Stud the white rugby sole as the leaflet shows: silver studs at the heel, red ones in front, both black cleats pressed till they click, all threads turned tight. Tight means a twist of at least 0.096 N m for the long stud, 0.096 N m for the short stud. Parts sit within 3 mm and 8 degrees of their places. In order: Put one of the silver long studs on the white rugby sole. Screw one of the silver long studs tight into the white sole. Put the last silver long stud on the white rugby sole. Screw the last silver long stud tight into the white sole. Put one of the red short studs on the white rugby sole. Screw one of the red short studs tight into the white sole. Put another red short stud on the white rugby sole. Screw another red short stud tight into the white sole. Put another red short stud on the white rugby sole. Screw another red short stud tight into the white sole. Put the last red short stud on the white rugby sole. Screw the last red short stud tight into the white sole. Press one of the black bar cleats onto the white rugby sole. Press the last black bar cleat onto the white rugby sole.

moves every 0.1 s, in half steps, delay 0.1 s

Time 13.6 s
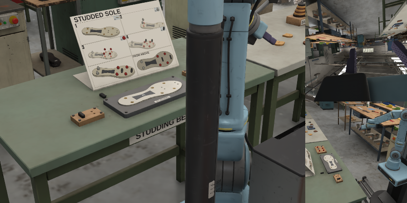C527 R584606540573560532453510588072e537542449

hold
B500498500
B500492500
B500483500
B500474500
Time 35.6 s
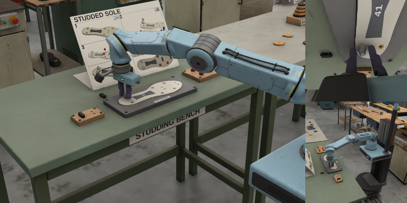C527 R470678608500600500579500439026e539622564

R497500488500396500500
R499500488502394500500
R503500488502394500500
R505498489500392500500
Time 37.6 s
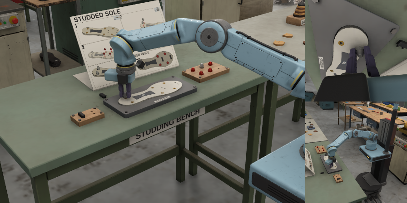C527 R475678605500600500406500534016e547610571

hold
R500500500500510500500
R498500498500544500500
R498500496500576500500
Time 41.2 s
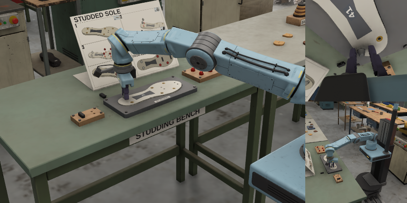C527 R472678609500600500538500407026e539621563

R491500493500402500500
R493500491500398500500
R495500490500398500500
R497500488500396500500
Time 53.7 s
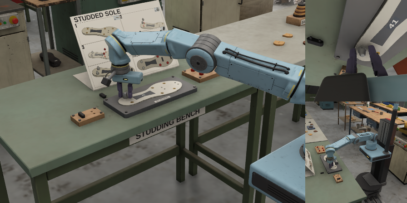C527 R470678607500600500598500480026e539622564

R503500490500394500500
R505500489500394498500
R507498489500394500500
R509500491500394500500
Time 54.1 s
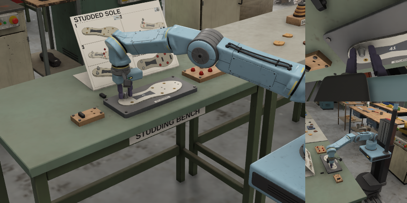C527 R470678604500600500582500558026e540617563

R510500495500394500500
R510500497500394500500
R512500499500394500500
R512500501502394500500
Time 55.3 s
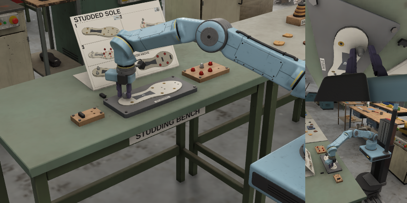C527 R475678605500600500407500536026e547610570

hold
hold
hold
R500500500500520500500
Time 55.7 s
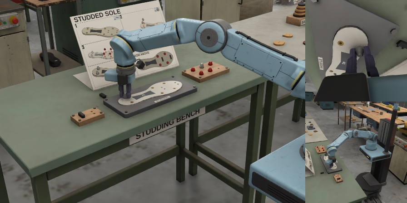C527 R475678605500600500406500535016e546610570

R500500496500560500500
R497500494500592500500
R495500494500600500500
R494500497500602500500
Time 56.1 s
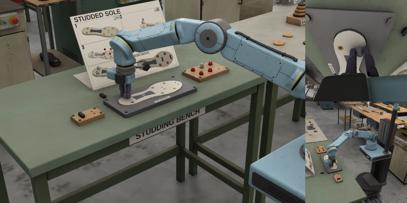C527 R474678605500600500427500569016e546610569

R494500497500606500500
R492500497500606500500
R492500499500606500500
R492500501500608500500
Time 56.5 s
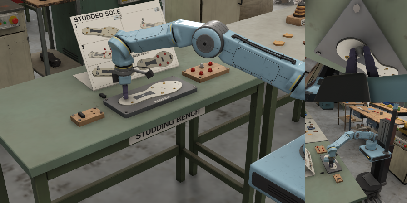C527 R473678604500600500508500600016e542612565

R494500503500608502500
R494500505500606500500
R495500507500606500500
R497500506500606500500
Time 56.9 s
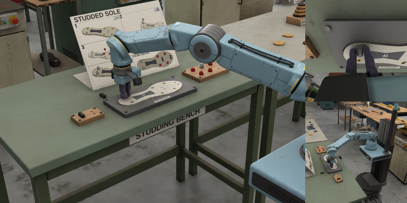C527 R471678605500600500579500562016e540616563

R499500506500608500500
R499500506500608500500
R501500506500606500500
R503500508500604500500
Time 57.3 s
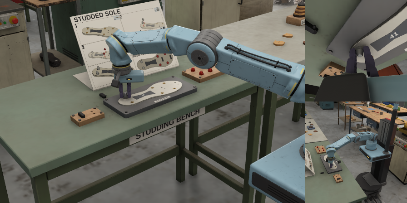C527 R471678606500600500600500495016e539618563

R503500508500602500500
R505500506500602500500
R504500504500596500500
R504500504500582500500
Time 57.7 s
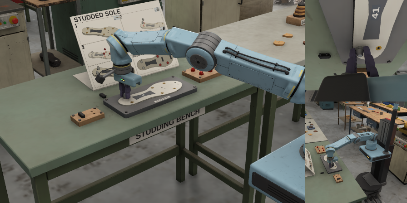C527 R471678608500600500566500425016e539619562

R504500504500564500500
R504500502500546500500
R504500500500532500500
R502500500500518500500
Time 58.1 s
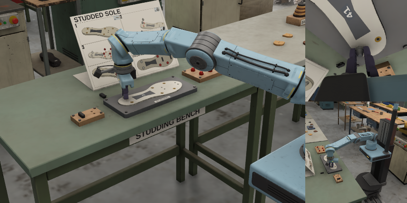C527 R472678608500600500520500402016e538618561

hold
hold
R500500500500502500510
hold
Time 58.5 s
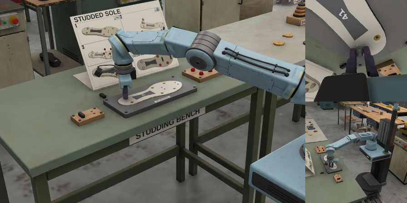C527 R472678608500600500515500401016e538618560

hold
hold
hold
R500498504
R499496506
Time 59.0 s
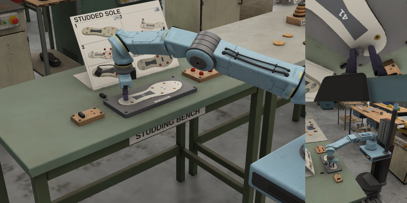C527 R472678608500600500514500401026e538619561

R501498506
hold
R500500500
hold
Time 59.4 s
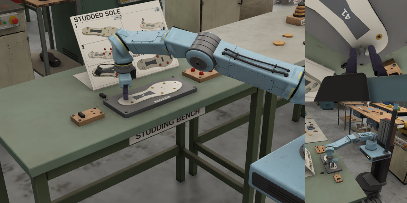C527 R472678609500600500514500401026e538619562

R500498500
R500486500
R502472502502498502500
R511458511505492506500
R520450520507482509500
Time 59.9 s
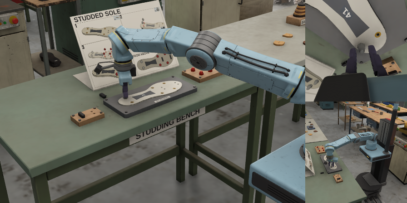C527 R472675609499600500515500401026e539618561

R535458533511474513500
R546474542514468515500
R553482547518462516500
R560488554526450516500
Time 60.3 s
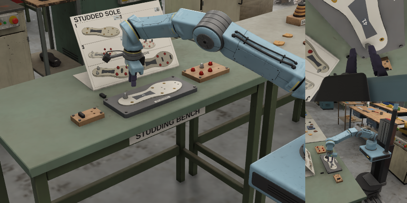C527 R480666616489599507532510406026e545600559

R568490562533436513500
R577494569539426506500
R582498572544420498500
R586498574543418486500
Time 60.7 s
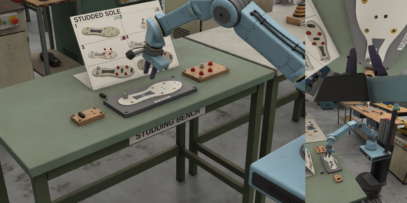C527 R495665629474594522568534435026e558584563

R586500574538420474500
R588502574533420469500
R588502574529420465500
R588502572520422462500
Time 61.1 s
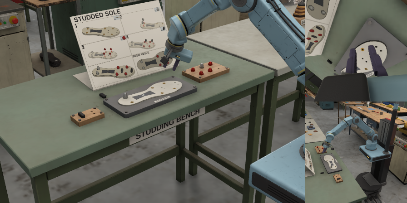C527 R516665647472591531596527507026e576578577

R585506568512424459500
R581508562502428462500e557530569
R572508557492434465500e564544578
R568510556489438467500e556556575
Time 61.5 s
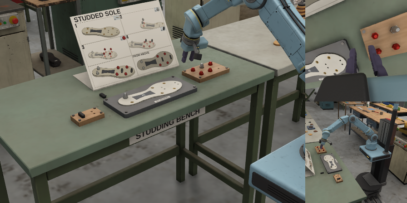C527 R534666661483596524580499560026e589584592

R559514548483442472500
R554520541478446476500
R537526528478458482500
R520526514485472489500
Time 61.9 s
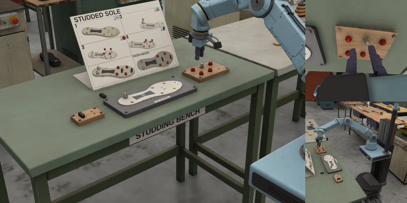C527 R547669672496600506547496588026e593599604

R506518503491486495500
hold
hold
R500500500500500500500
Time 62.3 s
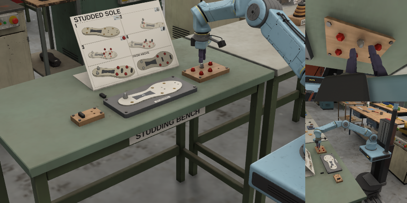C527 R549672673500600500539500592026e592603605

hold
hold
R500506500
R500516500
R500524500
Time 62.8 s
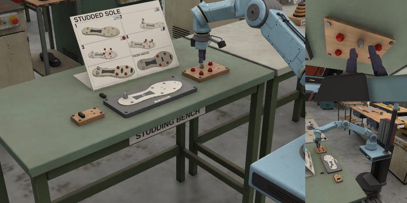C527 R549674673500600500539500592026e592604606

R500526500
R500524502
R501518506
R503510506
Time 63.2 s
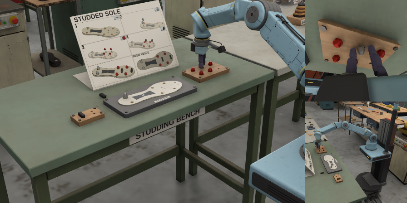C527 R549679673500600500539500592026e591606607

hold
hold
R500500500500500500474
hold
hold
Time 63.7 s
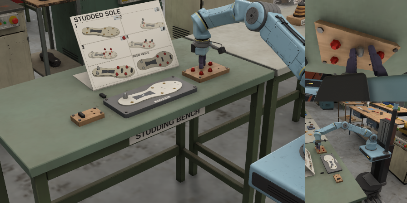C527 R549679673500600500539500592023e591607607

hold
hold
hold
hold
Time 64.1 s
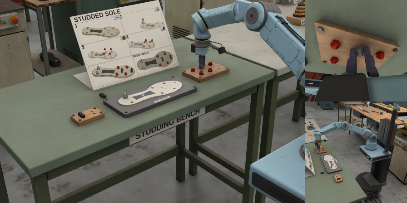C527 R549679673500600500539500592016e591607607

hold
R500488500
R498472498
R489456487500496500500
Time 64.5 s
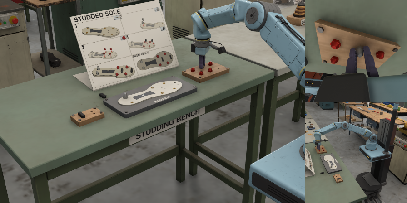C527 R549679673500600500539500592016e592607607

R475448470500490500500
R452452446500478500500
R436462426500468498500
R425478415500458498500
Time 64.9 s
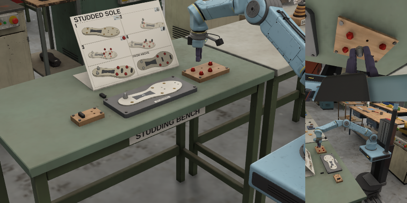C527 R543668667499600500531500595016e590599602

R423490409500450500500
R423498409500446500500
R423500409498444500500e473486475
R421500409498444500500
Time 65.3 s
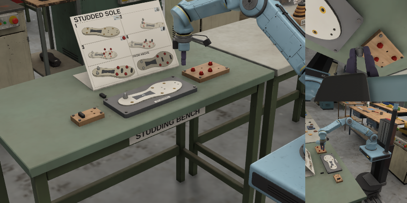C527 R527665648500600500495500600016e583591594

R423500411500444500500
R423500411500444500500
R421500411500444500500
R419500412500444502500
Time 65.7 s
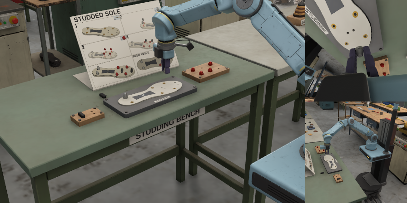C527 R507665625500600500448500585016e573590586

R421502413500444502500
R423508415500446500500
R428514421500448500500
R439522434498454500500
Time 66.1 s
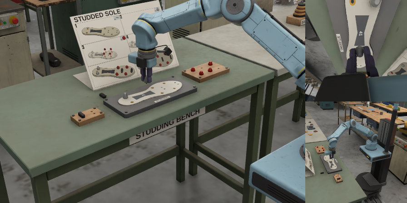C527 R492666609500600500421500561016e565592580

R455532452500464500500
R473534473500476500500
R489526489500486500500
R498516498
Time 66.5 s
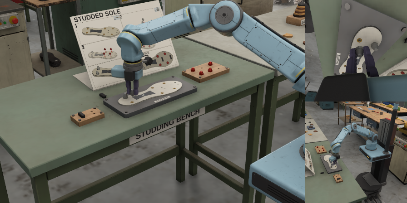C527 R481673597500600500406500535016e556599576

hold
hold
hold
hold
R500504500500498500500
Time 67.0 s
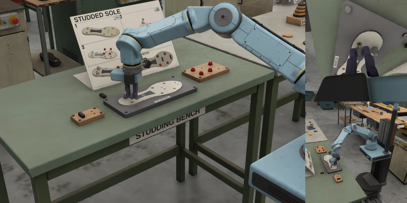C527 R481674597500600500406500534016e556600577

R500508498
R500510498
R500510498
R500510500
